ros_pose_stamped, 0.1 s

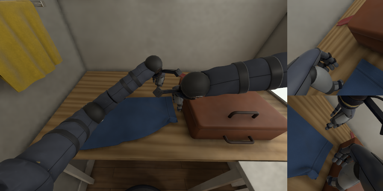R 483 -116 923, 1 -17 -99, 100 10 0, 38, tips 15 21 124, 21 73 125, 4 74 125, -12 74 122, -28 76 109. L 637 -36 900, 3 -1 -100, -96 27 -3, 34, tips 15 -22 125, 21 -71 125, 4 -71 126, -13 -72 122, -28 -74 109. Base. Head 6 43. Camera 133 8 1297, 73 7 -68, 10 -100 0
right_pose: {position: {x: 0.4835, y: -0.1162, z: 0.9228}, orientation: {x: 0.669, y: 0.739, z: -0.059, w: 0.062}}
right_gripper: {position: 0.0377}
right_thumb: {thumb_x: 0.0146, thumb_y: 0.0207, thumb_z: 0.1244}
right_index: {index_x: 0.0210, index_y: 0.0732, index_z: 0.1252}
right_middle: {middle_x: 0.0043, middle_y: 0.0736, middle_z: 0.1249}
right_ring: {ring_x: -0.0124, ring_y: 0.0738, ring_z: 0.1216}
right_little: {little_x: -0.0279, little_y: 0.0757, little_z: 0.1091}
left_pose: {position: {x: 0.6371, y: -0.0358, z: 0.8998}, orientation: {x: -0.604, y: 0.797, z: -0.011, w: 0.008}}
left_gripper: {position: 0.0339}
left_thumb: {thumb_x: 0.0150, thumb_y: -0.0224, thumb_z: 0.1246}
left_index: {index_x: 0.0209, index_y: -0.0714, index_z: 0.1253}
left_middle: {middle_x: 0.0044, middle_y: -0.0713, middle_z: 0.1256}
left_ring: {ring_x: -0.0128, ring_y: -0.0721, ring_z: 0.1219}
left_little: {little_x: -0.0278, little_y: -0.0738, little_z: 0.1094}
base: {forward: 0.0000, left: 0.0000, turn_left: 0.000}
head: {pan: 0.098, tilt: 0.752}

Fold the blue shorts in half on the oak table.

right_pose: {position: {x: 0.4814, y: -0.1129, z: 0.9117}, orientation: {x: 0.671, y: 0.735, z: -0.064, w: 0.075}}
right_gripper: {position: 0.0401}
right_thumb: {thumb_x: 0.0146, thumb_y: 0.0191, thumb_z: 0.1244}
right_index: {index_x: 0.0210, index_y: 0.0736, index_z: 0.1252}
right_middle: {middle_x: 0.0043, middle_y: 0.0745, middle_z: 0.1248}
right_ring: {ring_x: -0.0123, ring_y: 0.0740, ring_z: 0.1216}
right_little: {little_x: -0.0278, little_y: 0.0757, little_z: 0.1090}
left_pose: {position: {x: 0.6368, y: -0.0530, z: 0.8957}, orientation: {x: -0.599, y: 0.801, z: -0.010, w: 0.006}}
left_gripper: {position: 0.0354}
left_thumb: {thumb_x: 0.0147, thumb_y: -0.0224, thumb_z: 0.1246}
left_index: {index_x: 0.0209, index_y: -0.0724, index_z: 0.1253}
left_middle: {middle_x: 0.0044, middle_y: -0.0720, middle_z: 0.1256}
left_ring: {ring_x: -0.0128, ring_y: -0.0722, ring_z: 0.1218}
left_little: {little_x: -0.0278, little_y: -0.0748, little_z: 0.1094}
base: {forward: 0.0001, left: 0.0000, turn_left: 0.000}
